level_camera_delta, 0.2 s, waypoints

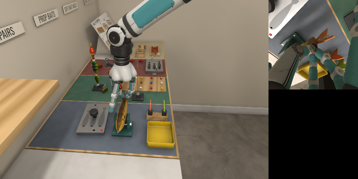R -51 416 566, 0 100 0, 100 0 -10, 1, tips 0 -8 146, 105 -34 136, 6 7 146, -5 7 147, -104 -34 137. Base. Camera 529, -1 56 83, 100 3 0

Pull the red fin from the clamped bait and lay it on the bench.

R501487500500500500530t500534471i494502504m482475475r518475475l506502504 B500500500
